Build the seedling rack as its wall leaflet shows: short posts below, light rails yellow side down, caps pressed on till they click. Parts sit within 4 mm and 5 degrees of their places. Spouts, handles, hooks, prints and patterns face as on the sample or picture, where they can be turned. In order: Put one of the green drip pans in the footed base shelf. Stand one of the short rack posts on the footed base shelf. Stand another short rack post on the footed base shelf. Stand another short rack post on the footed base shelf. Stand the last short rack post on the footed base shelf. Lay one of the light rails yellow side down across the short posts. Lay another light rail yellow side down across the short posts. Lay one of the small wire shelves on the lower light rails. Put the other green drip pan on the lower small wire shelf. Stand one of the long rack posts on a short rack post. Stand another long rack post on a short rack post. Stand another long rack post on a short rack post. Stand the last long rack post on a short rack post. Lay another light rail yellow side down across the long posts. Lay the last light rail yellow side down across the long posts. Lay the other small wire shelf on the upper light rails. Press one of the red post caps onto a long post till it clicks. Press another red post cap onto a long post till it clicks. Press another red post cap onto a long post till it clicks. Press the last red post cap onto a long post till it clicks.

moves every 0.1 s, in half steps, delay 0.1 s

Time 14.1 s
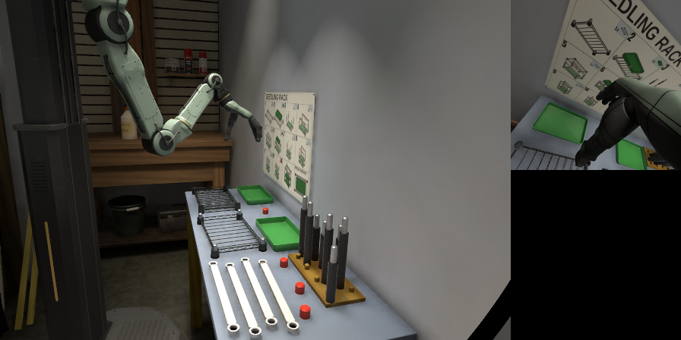C513 R486545609500600500599500511115t519487648i527625649m505626650r484626645e411543553

hold
B496500497
B485500488
B471501476
R492496496 B459501466
B452502461
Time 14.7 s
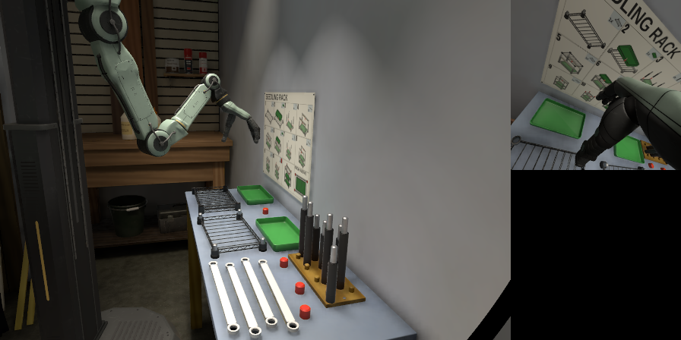C513 R482546602499600500600501505115t519487648i527625649m505626650r484626645e406543550

R496496498 B451502459
B453502461
B461501469
B472501478
R502502502 B486500489
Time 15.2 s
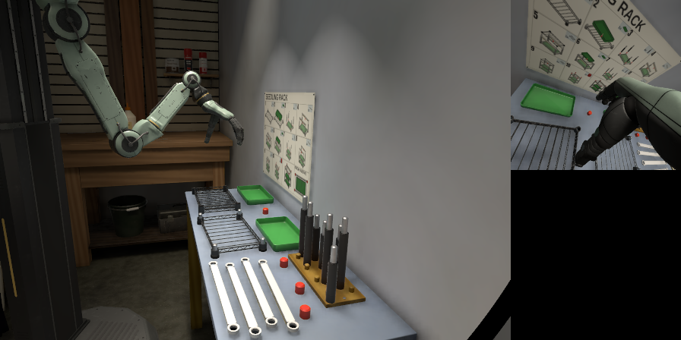C513 R467545584500600500600500492115t519487648i527625649m505626650r484626645e385543543

R504504501
hold
hold
hold
hold
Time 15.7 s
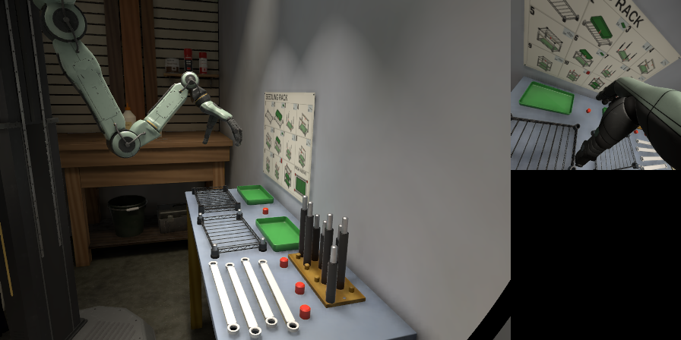C513 R466546583500600500600500491115t519487648i527625649m505626650r484626645e381543543

E501496
E508476
E519445
E530415
E536399
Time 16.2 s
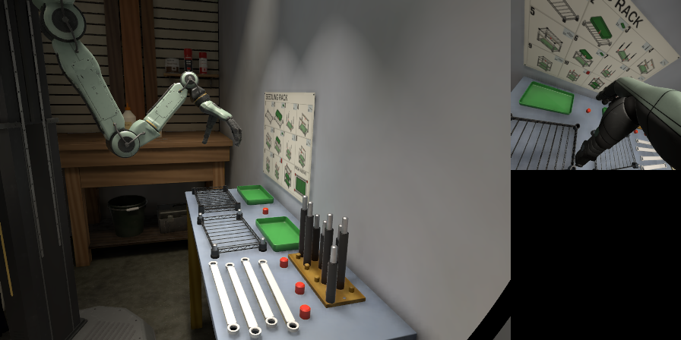C513 R466546583500600500600500491115t519487648i527625649m505626650r484626645e381543543

E534405
E524431
hold
hold
hold
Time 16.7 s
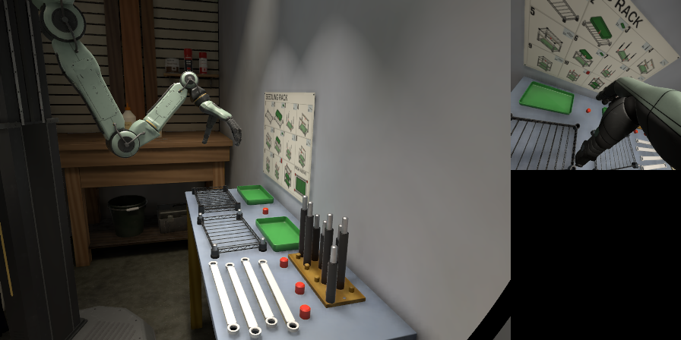C513 R466545583500600500600500491115t519487648i527625649m505626650r484626645e381543543

hold
hold
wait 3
Ri501500500m501500500r500488501
Ri502500500m502500500r500451492
Ri503500500m502500500r501430465
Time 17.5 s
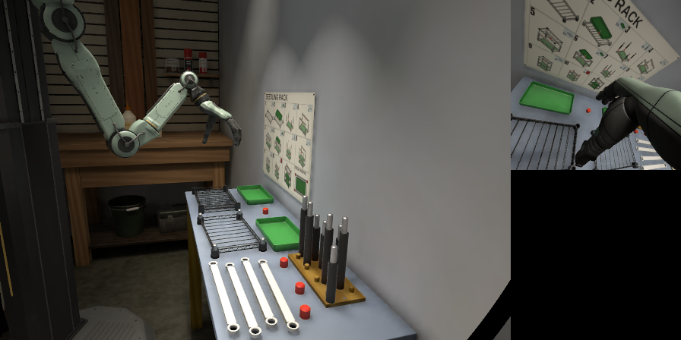C513 R466545583500600500600500491115t519487648i528625649m506626650r484619646e381543543

Rm502500500r503440438
Rr502471444
hold
hold
R502502498i500499500
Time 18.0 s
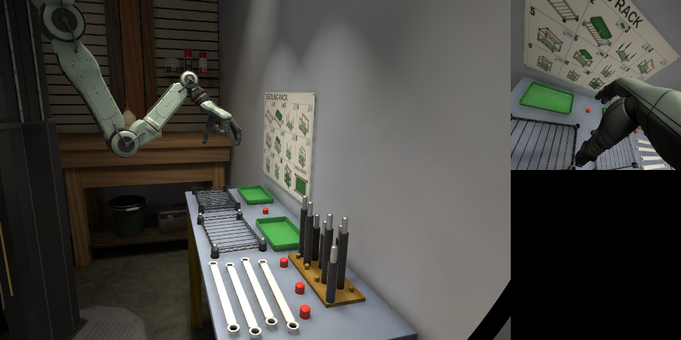C513 R466545583500600500600500491115t519487647i530625649m508626650r486548582e381543543

R507510488500498500500t500504501i500494501m500496500
R515520471500496498500t500507501i500491501m500493500
R524532451500494496500t500510501i500489500m500490500
R533542434502492496500t500510500i500489500m500489500
R539550424502490496500t500510500i500490500m500489500
